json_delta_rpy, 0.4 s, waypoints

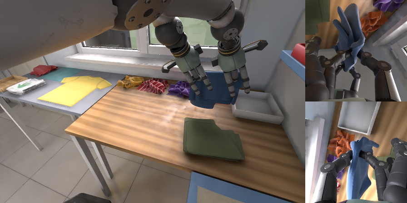R 868 -117 239, 59 8 -80, -45 -79 -41, 3, tips 0 -12 146, 23 77 145, 0 9 147, -23 77 145. L 770 -34 242, 66 3 -75, 41 82 39, 2, tips 0 8 144, 23 -78 145, 0 -12 145, -23 -78 145. Base. Camera 358 -384 482, 40 71 -58, 85 -52 -5

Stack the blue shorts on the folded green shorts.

{"right": {"position": {"x": -24.5, "y": -28.5, "z": -97.5}, "rotation": {"roll": 1.4, "pitch": -1.2, "yaw": 1.3}, "grip": 0.00, "thumb": {"thumb_x": 0.0, "thumb_y": 32.7, "thumb_z": -19.9}, "index": {"index_x": 0.0, "index_y": 0.0, "index_z": 0.6}, "middle": {"middle_x": 0.0, "middle_y": -44.9, "middle_z": -34.0}, "ring": {"ring_x": 0.0, "ring_y": 0.3, "ring_z": 0.3}}, "left": {"position": {"x": -25.0, "y": -28.3, "z": -96.5}, "rotation": {"roll": 1.5, "pitch": -1.5, "yaw": 1.2}, "grip": 0.00, "thumb": {"thumb_x": 0.0, "thumb_y": -28.0, "thumb_z": -18.2}, "index": {"index_x": 0.0, "index_y": -0.6, "index_z": -0.5}, "middle": {"middle_x": 0.0, "middle_y": 41.9, "middle_z": -28.9}, "ring": {"ring_x": 0.0, "ring_y": 0.3, "ring_z": 0.1}}, "base": {"forward": 0.0, "left": -0.1, "turn_left": 0.0}}
